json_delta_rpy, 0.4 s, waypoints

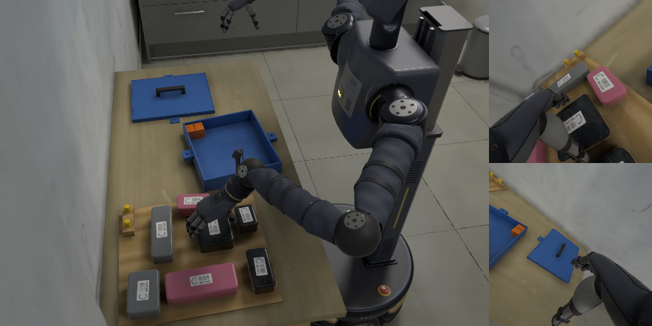R 344 -491 263, 0 0 -100, 100 0 0, 96, tips 15 -12 123, 21 106 124, 4 106 125, -13 107 122, -28 104 102. L 541 211 53, -1 0 -100, -100 -1 1, 96, tips 15 12 123, 21 -106 124, 4 -106 125, -13 -107 122, -28 -104 102. Base. Camera 595 1012 1040, -13 -72 -69, -98 17 0

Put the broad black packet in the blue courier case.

{"right": {"position": {"x": 0.0, "y": -0.1, "z": -0.1}, "thumb": {"thumb_x": -0.1, "thumb_y": 0.0, "thumb_z": 0.0}}, "left": {"position": {"x": 2.1, "y": 0.4, "z": -11.8}, "rotation": {"roll": -0.1, "pitch": -0.3, "yaw": -0.5}}, "base": {"forward": 0.1, "left": 0.0, "turn_left": 0.0}}
